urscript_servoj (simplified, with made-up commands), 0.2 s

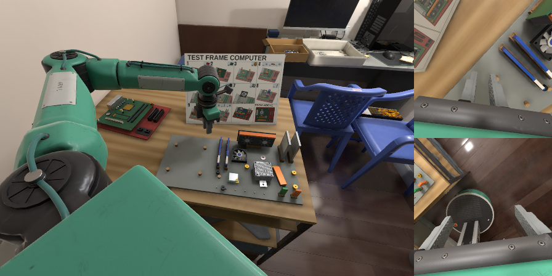R joints 113 56 -92 124 -70 97 -111, 442 -236 284, 0 0 -100, 0 -100 0, 110. L joints 89 70 -97 114 85 -83 18, 507 379 83, 1 1 -100, -44 -90 -1, 21. Torso joints 607. Base. Head 40 47. Camera 116 52 578, 52 44 -73, 64 -77 0
right: servoj([1.9715, 0.9820, -1.5982, 2.1685, -1.2136, 1.6962, -1.9353])
right: rq_move(0)
left: servoj([1.5485, 1.2212, -1.6941, 1.9928, 1.4859, -1.4400, 0.3181])
left: rq_move(206)
set_torso([0.607])
set_base([0.000, 0.000, 0.0000])
set_head([0.6970, 0.8218])

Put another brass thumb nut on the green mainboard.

right: servoj([1.9712, 0.9829, -1.5981, 2.1691, -1.2139, 1.6957, -1.9356])
left: servoj([1.5267, 1.0790, -1.6676, 2.0021, 1.4833, -1.4554, 0.6611])
